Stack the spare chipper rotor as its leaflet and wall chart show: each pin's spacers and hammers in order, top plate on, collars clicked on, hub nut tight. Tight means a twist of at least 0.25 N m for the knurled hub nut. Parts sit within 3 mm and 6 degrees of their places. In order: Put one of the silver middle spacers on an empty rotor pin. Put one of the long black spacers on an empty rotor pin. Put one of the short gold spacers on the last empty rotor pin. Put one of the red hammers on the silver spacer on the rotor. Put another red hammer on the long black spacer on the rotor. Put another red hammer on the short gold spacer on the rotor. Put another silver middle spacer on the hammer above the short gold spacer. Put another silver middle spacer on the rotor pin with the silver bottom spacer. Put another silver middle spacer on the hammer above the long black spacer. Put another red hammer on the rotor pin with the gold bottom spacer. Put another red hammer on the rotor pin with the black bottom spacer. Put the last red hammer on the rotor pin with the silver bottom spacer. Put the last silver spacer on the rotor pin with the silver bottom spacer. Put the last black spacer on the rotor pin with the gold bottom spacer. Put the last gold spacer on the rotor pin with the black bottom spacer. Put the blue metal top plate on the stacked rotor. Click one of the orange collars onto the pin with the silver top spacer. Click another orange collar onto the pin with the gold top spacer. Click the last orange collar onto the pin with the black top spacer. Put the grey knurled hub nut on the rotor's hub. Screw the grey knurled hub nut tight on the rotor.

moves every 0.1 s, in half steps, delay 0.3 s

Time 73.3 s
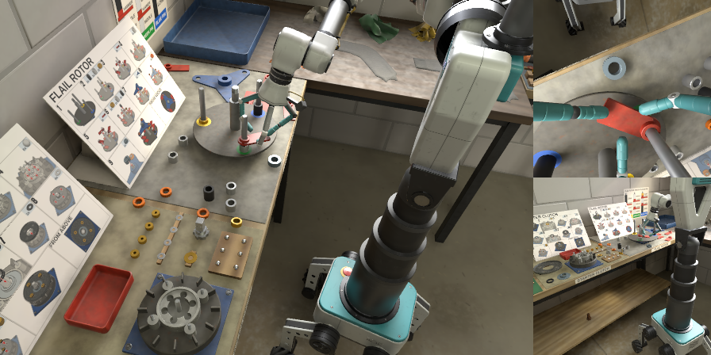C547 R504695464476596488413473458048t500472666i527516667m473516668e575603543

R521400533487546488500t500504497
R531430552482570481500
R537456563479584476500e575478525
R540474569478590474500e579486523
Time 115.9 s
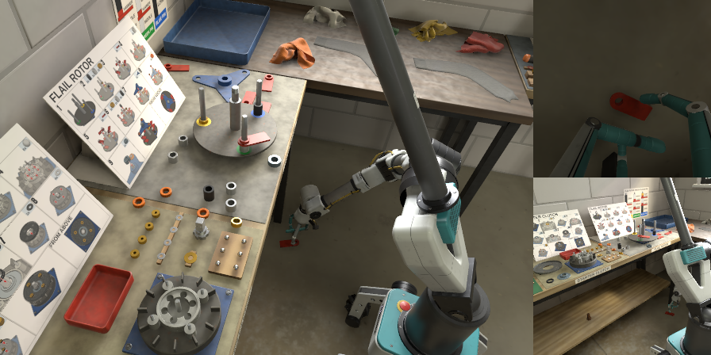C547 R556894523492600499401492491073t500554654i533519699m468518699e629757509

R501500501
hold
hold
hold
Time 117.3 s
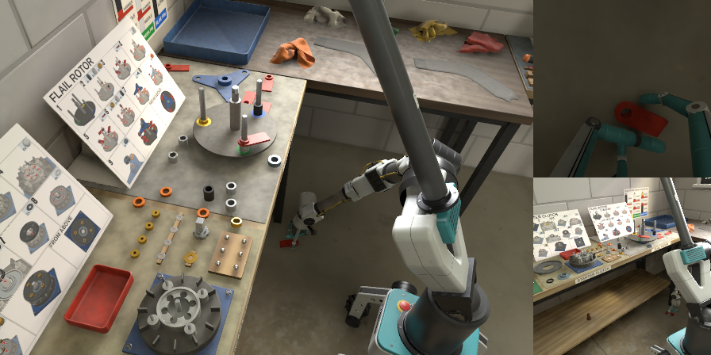C547 R557905524495600499401495491073t500554654i533519699m468518699e619764501

Ri483490496m517490496
Ri484491495m515491496
Ri483493494m517492494
Rm516495495
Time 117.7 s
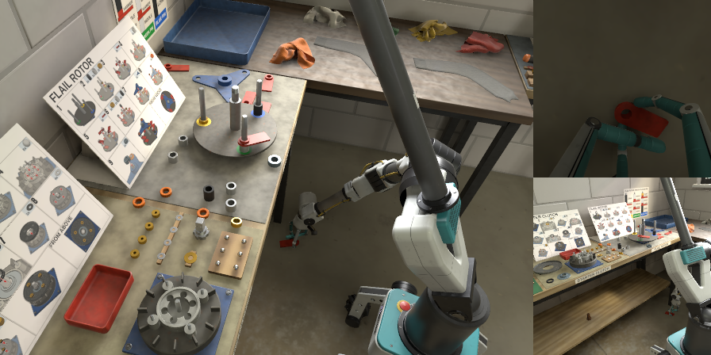C547 R557905524495600499401495490056t500554654i522512698m479512698e619764501

Ri483498495m516498495
hold
hold
R499486499
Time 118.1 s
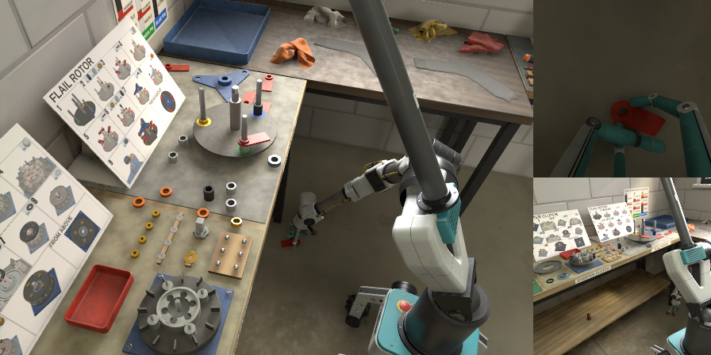C547 R557905524495600499401495490052t500554654i521507697m480507697e619764501

R497476497
R494468497e505486518
R494466497
R494464500
R496466499
R496466499
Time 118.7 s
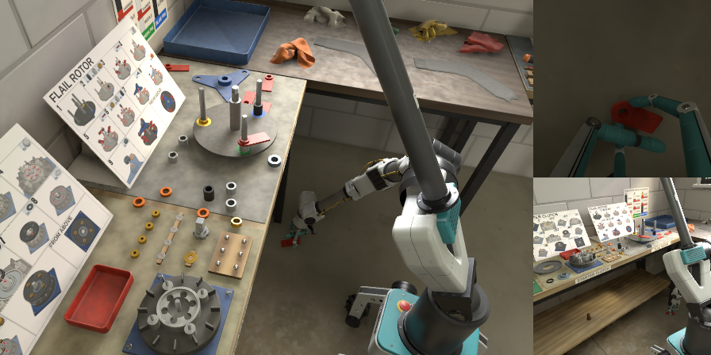C547 R557903524495600499401495491052t500554654i521507697m479507697e621762503

R494468497
R497476497
hold
hold
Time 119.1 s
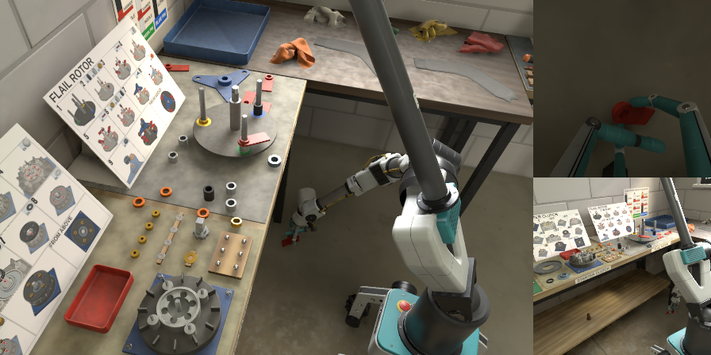C547 R556898524495600500401495491052t500554654i521507697m479507697e623759507

hold
R497486500
R496478499
R493470499
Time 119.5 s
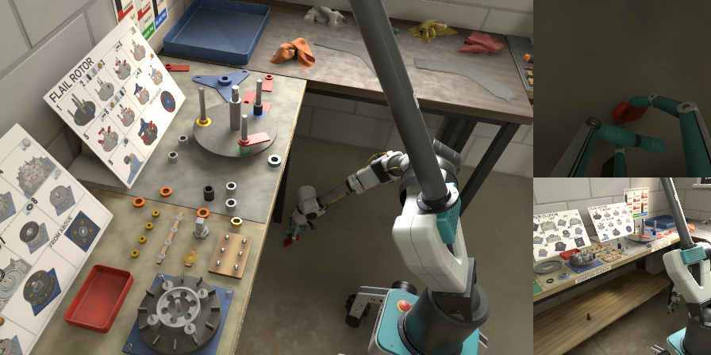C547 R555895524495600500401495490052t500554654i521507697m479507697e624758508

R494468497
R496468499
R496468499
R494470497
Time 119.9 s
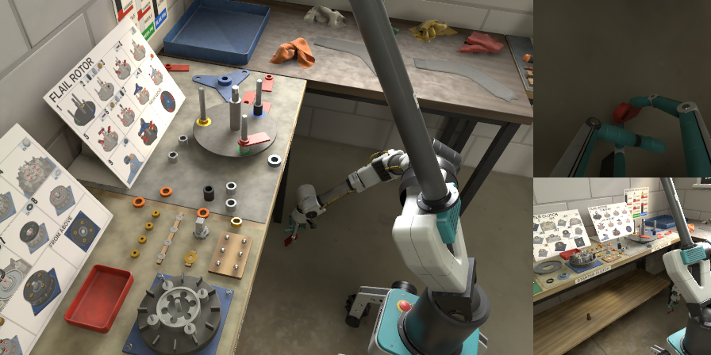C547 R555892523495600500401495490052t500554654i521507697m479507697e625757509

R494470500
R494468500
R494468500
R494468497
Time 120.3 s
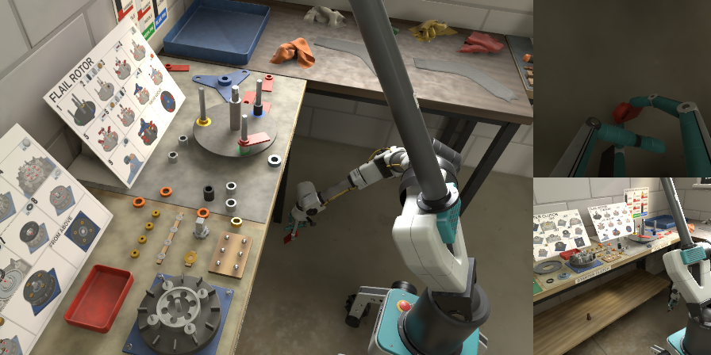C547 R554888523495600500401495490052t500554654i521507697m479507697e627755511

R496472499
R497478497
hold
hold
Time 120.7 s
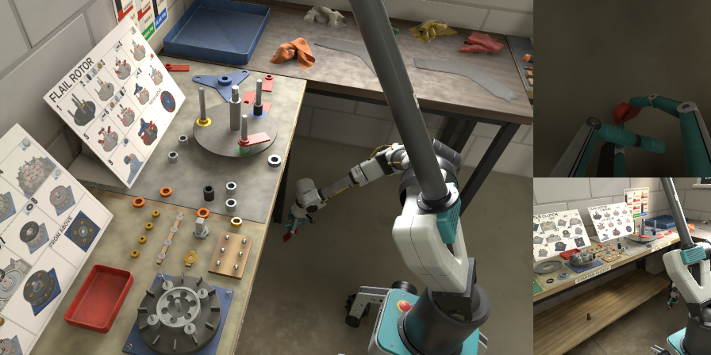C547 R553883523495600500401495490052t500554654i521507697m479507697e628753513

hold
R503494484501500499500
R507490466500500497500
R512488444501500496500
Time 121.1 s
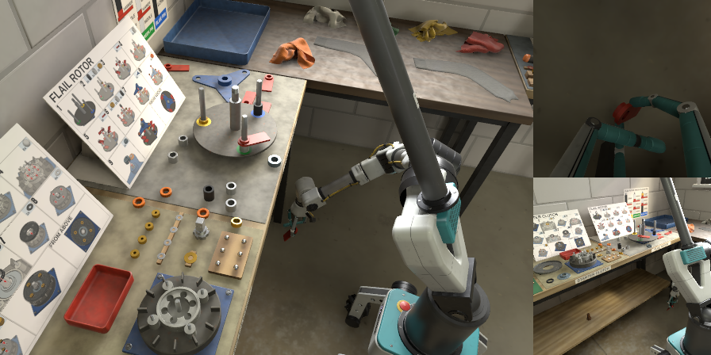C547 R552881523495600500401495490052t500554654i521507697m479507697e629752514

R514486430501500496500
R518486420501500493500
R518484414501500493500
R516484413501500493500e504510490
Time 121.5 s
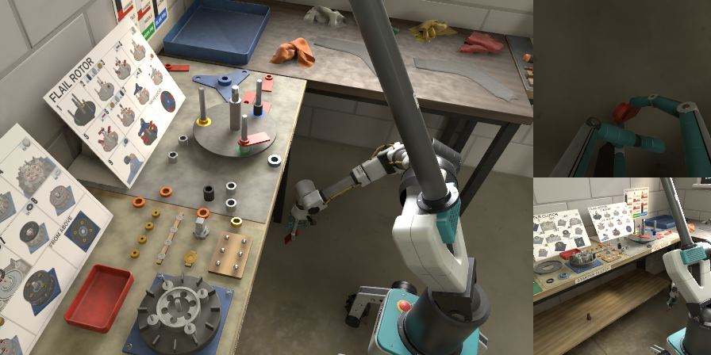C547 R554880517497600500401497491052t500554654i521507697m479507697e630752513

R518484414501500493500
R518484414501500493500
R518484414500500494500
R518484414500500494500
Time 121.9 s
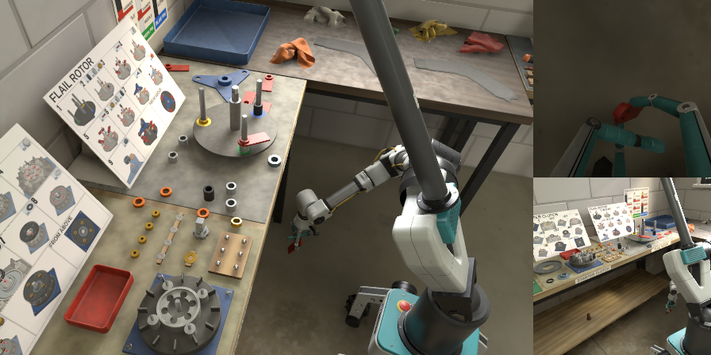C547 R557878503501600501400501490052t500554654i521507697m479507697e632754512

R518484414501500493500
R518484411500500492500
R518484411501500493500
R518484414501500493500
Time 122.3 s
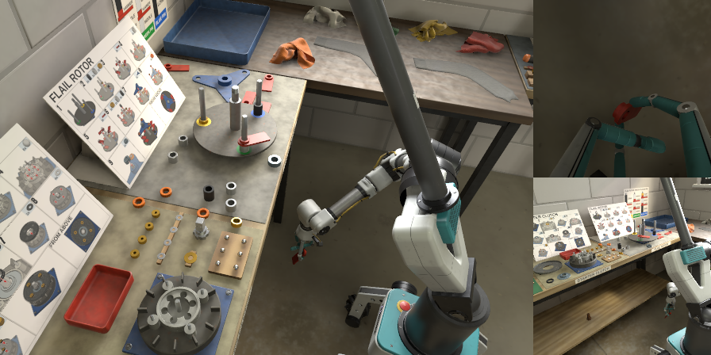C547 R560876488505600501401505491052t500554654i521507697m479507697e633756509

R519486413501500493500
R518484414501500493500e487524472
R518484414500500492500
R518484417501500493500
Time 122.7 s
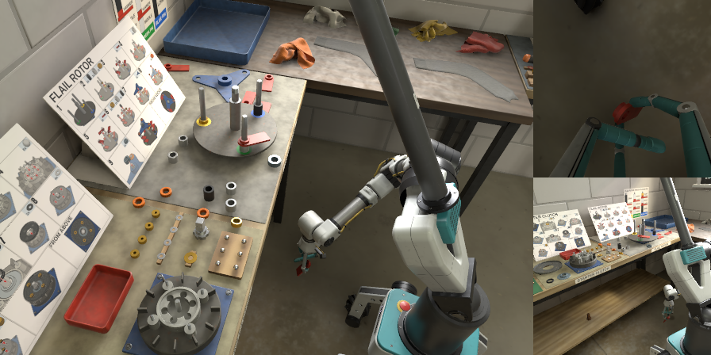C547 R564874473509600501401509491052t500554654i521507697m479507697e633761505

R515486423501500493500
R515488433
R510490447500500494500
R507492468500500497500
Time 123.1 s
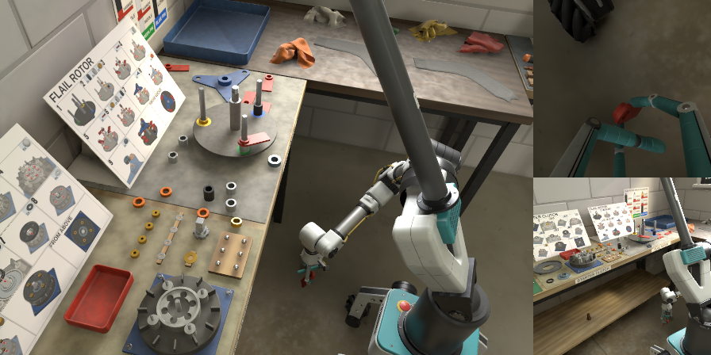C547 R567872459513599502401513491052t500554654i521507697m479507697e632765500

R503494484
hold
hold
hold
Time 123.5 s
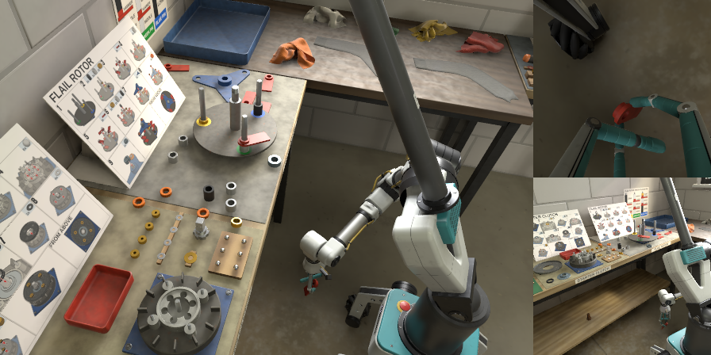C547 R569871451516599502402516491052t500554654i521507697m479507697e630768495

hold
R499494501
R496486502e503492494
R496476502501500501500e508486488
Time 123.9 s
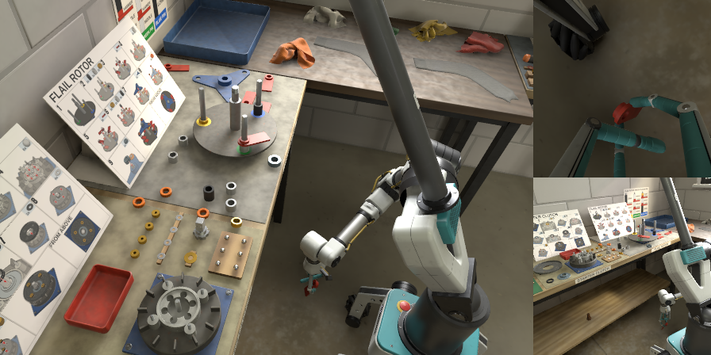C547 R569871450516599502402516491052t500554654i521507697m479507697e630768495

R496466502e512476484
R497460500501500501500e512468484
R497452500e510460482
R497442500501500501500e510454482
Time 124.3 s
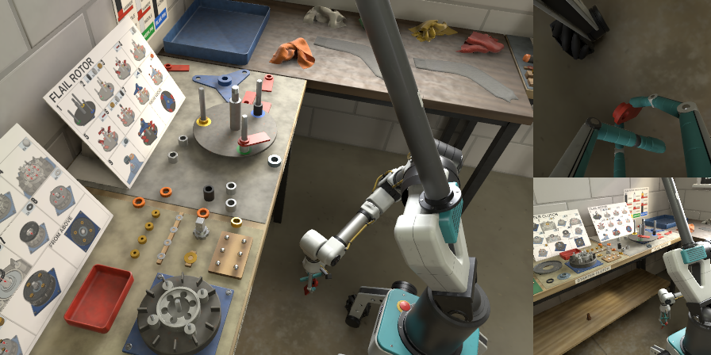C547 R568868451516599502402516491052t500554654i521507697m479507697e631767494

R499434501e512450484
R499432501e512448487
R499438499e509448487
R499440499e508448485
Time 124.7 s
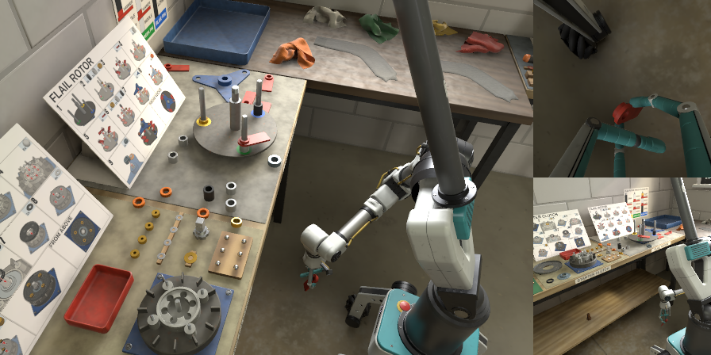C547 R567860451515599502402515491052t500554654i521507697m479507697e633761491

R499442499e508448485
R500444500e509446487
R500444500e508446488
R501446499e508446488
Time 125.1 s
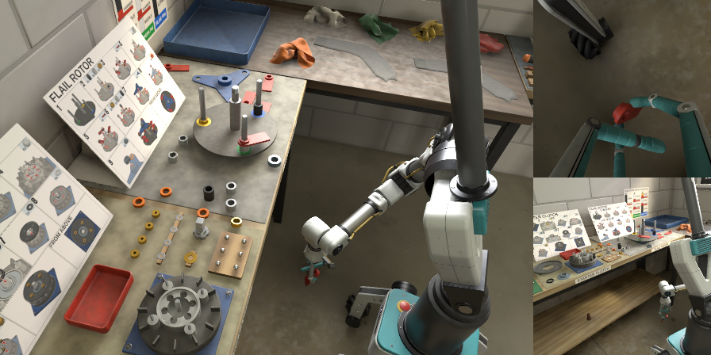C547 R567850451515599502402515491052t500554654i521507697m479507697e635752489

R501444499e508446488
R500446500e506446487
R501446499e506446487
R501446499e506446487
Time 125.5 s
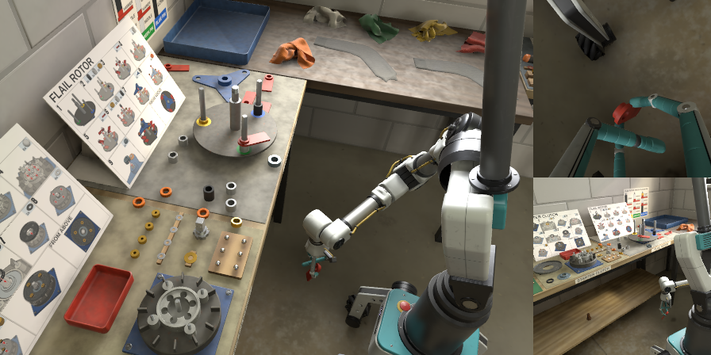C547 R567840451515599502402515491052t500554654i521507697m479507697e636743486

R499444499e505446488
R500446500e505446488
R501448499e505446488
R503448497e506446487
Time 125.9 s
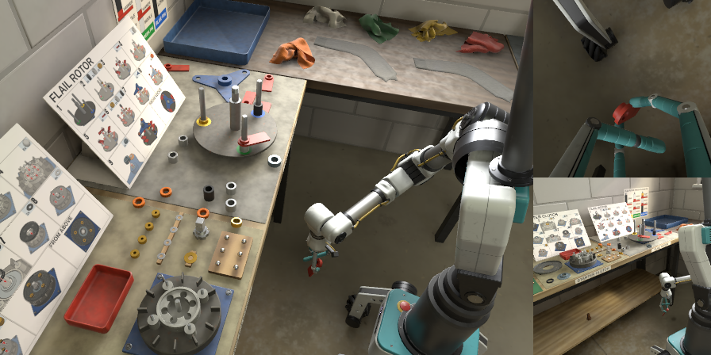C547 R567831451515599502402515491052t500554654i521507697m479507697e637734484

R501444499e506446487
R501444499e506446487
R501446499e505446488
R501448499e505446488
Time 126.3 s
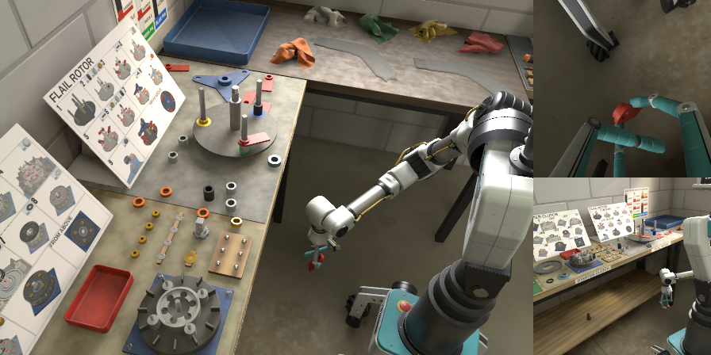C547 R567823451515599502402515491052t500554654i521507697m479507697e638725481

R501446499e505446488
R503446497e505446488
R503446497e505446488
R503444497e504446490
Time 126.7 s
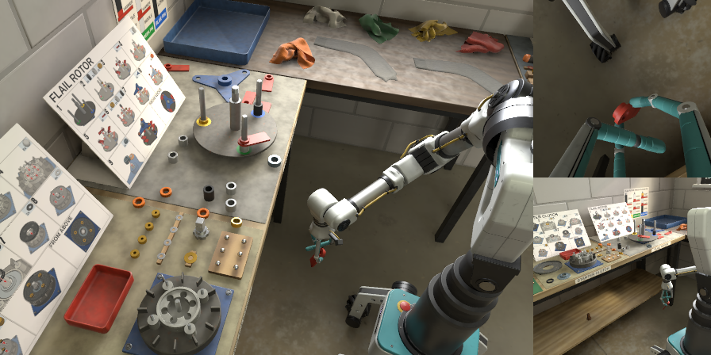C547 R567814451515599502402515491052t500554654i521507697m479507697e639716479

R501446499e504446490
R501446499e504446490
R503448497e505448488
R503448497e505448488
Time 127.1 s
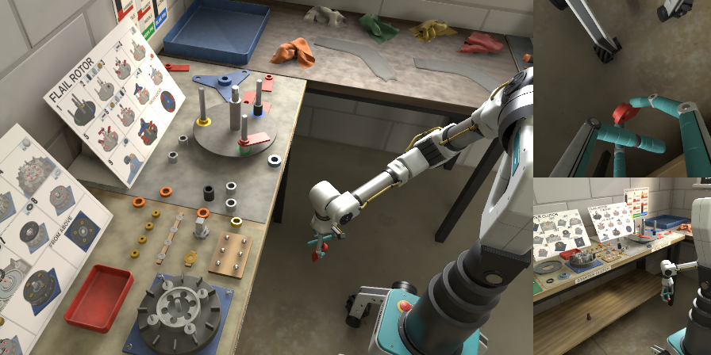C547 R568805451515599502402515491052t500554654i521507697m479507697e640707477

R501446499499500499500e505448488
R501446499e502448489
R501446499e504448490
R503446497e504448490
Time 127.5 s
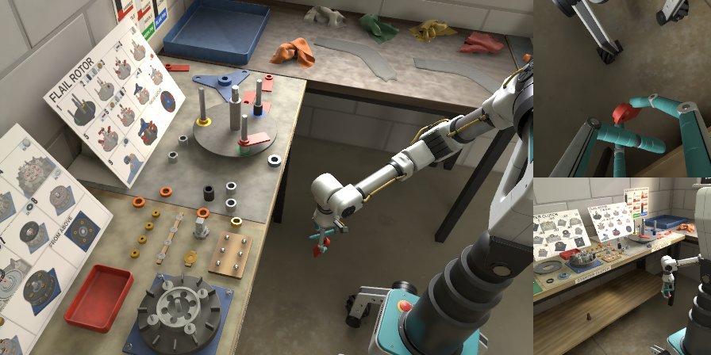C547 R568797451515599502402515491052t500554654i521507697m479507697e640698475

R504448498e505448488
R503448497e504448487
R501454499e502450486
R501460499e502456486
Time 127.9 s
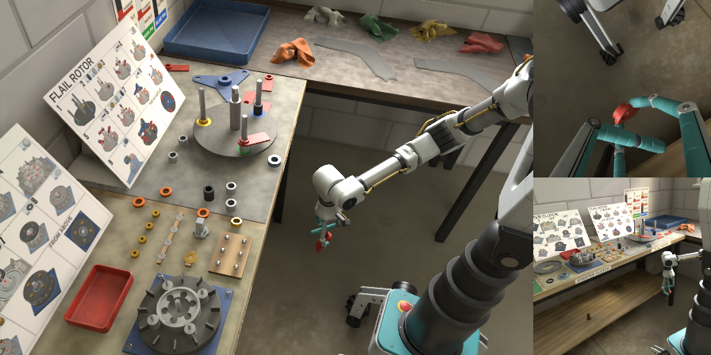C547 R568788451516599502402516491052t500554654i521507697m479507697e641689473

R501470499e504468487
R503478497e504480490
Re504492493
hold
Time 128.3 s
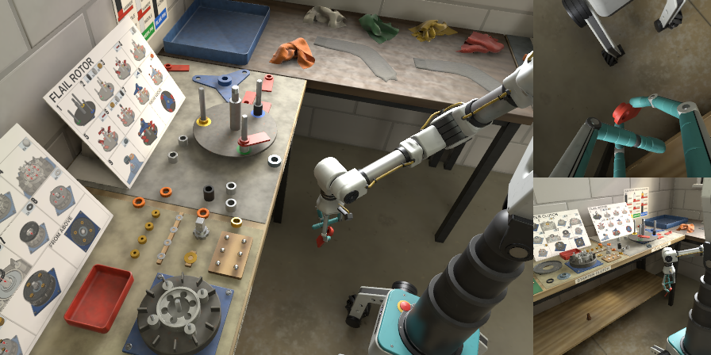C547 R569781451516599502402516491052t500554654i521508697m479507697e641680470

hold
hold
R500476497
R501456499
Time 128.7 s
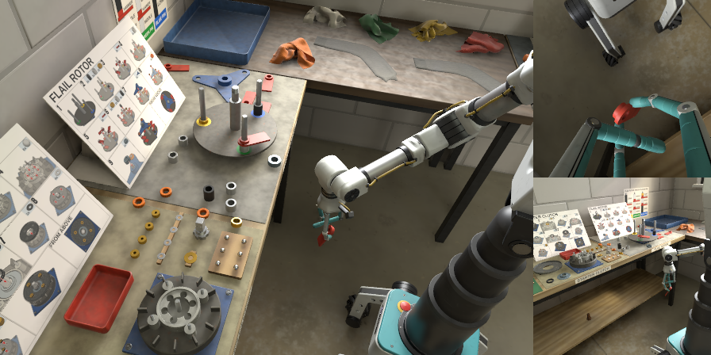C547 R569779451516599502402516491052t500554654i521508697m479507697e642678469

R500432500
R501414499
R500398497
R500388497
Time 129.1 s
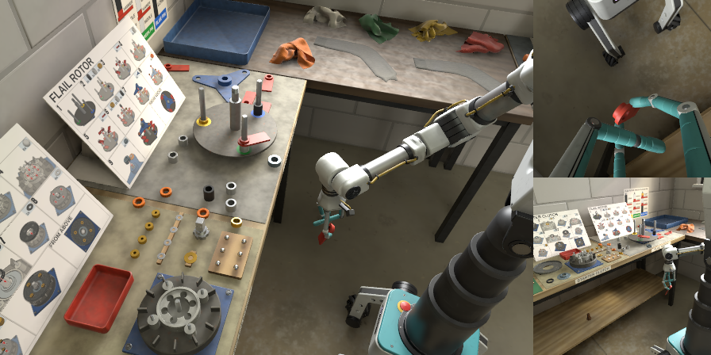C547 R569775450515599502402515491052t500554654i521508697m479507697e643678469

R500384500
R501382499
R501382499e492480530
R499382499e479462551
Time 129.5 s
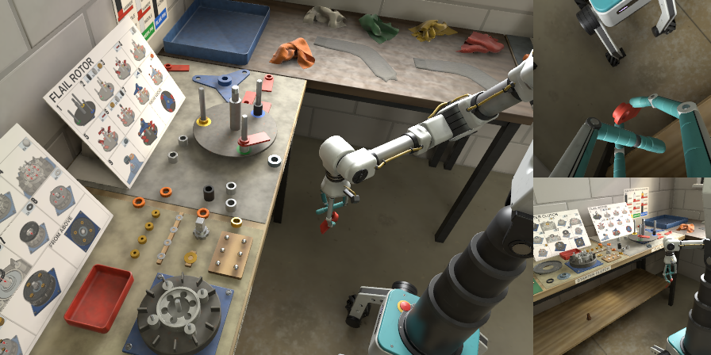C547 R569758450515599502402515491052t500554654i521508697m479507697e645676474

R499382499e467442573
R500382497e459422584
R501382496e455412586
R498384493499498499500e451404582
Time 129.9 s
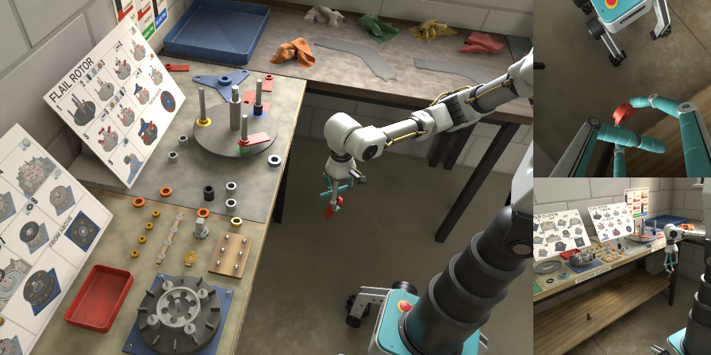C547 R569739450515599502402515491052t500554654i521508697m479507697e644672479

R498388490499484499500e448402574
R495392488499468499500e446400564
R493392481499450499500e437390556
R490390475499436499500e429380549
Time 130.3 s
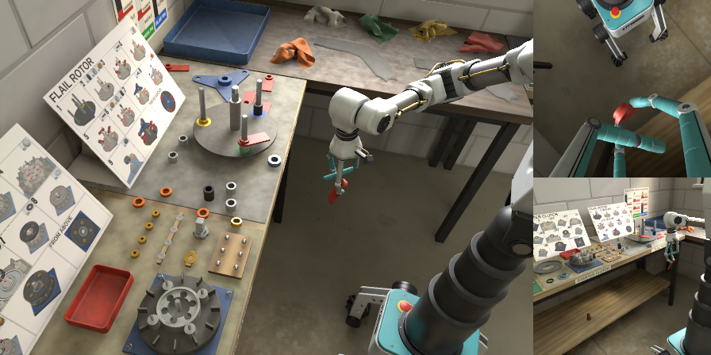C547 R568719450515599502402515490052t500554654i521508697m479507697e637659493

R487388470499428499500e423368541
R484388467499424499500e422362530
R478396462500424500500e422360516
R475406456500424500500e425370503
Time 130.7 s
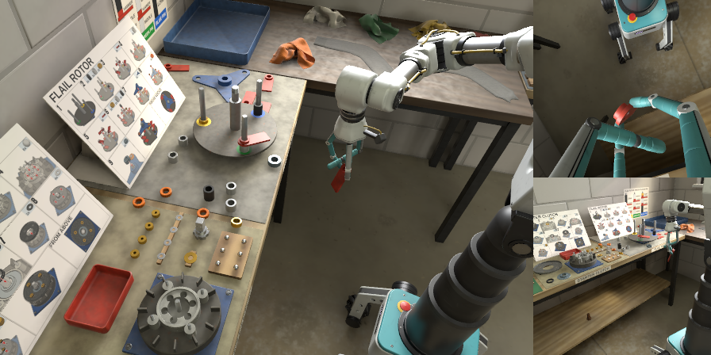C547 R567701447513599506409515461052t500554654i521508697m479507697e626641503

R469418451499424499500e429380490
R466426448499422499500e435406480
R461434444500422500500e440434471
R458442441500422500500e444456466
